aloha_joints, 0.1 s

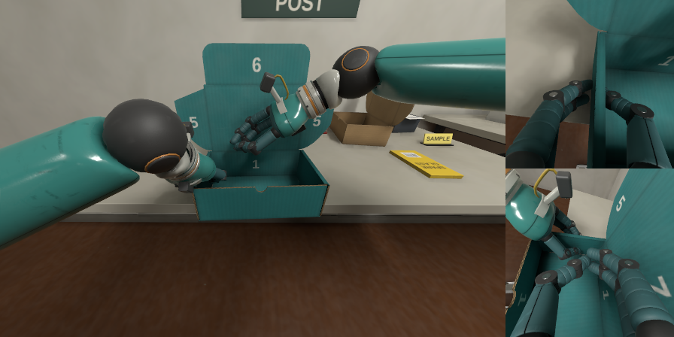R joints 65 41 -56 85 101 -43 27, 542 27 923, 17 81 -57, 95 1 31, 0, tips 0 -7 144, 12 4 146, -12 3 147. L joints 39 28 -43 109 3 -85 151, 529 116 837, 71 5 -70, 7 -100 0, 7, tips 0 19 145, 12 -2 147, -12 -7 144. Torso joints 481. Base. Head 0 30. Camera 198 0 1060, 87 0 -50, 0 -100 0
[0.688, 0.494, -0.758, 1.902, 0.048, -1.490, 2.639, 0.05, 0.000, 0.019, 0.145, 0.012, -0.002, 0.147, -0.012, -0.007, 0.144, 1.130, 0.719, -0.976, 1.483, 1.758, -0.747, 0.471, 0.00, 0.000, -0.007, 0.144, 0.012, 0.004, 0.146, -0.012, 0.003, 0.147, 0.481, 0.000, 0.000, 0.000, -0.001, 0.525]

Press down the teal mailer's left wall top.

[0.691, 0.495, -0.759, 1.904, 0.047, -1.492, 2.636, 0.00, 0.000, 0.012, 0.143, 0.012, 0.015, 0.138, -0.012, -0.007, 0.144, 1.053, 0.611, -0.945, 1.434, 1.811, -0.565, 0.588, 0.00, 0.000, -0.006, 0.144, 0.012, 0.003, 0.145, -0.012, 0.002, 0.146, 0.480, 0.000, 0.000, 0.000, -0.002, 0.525]
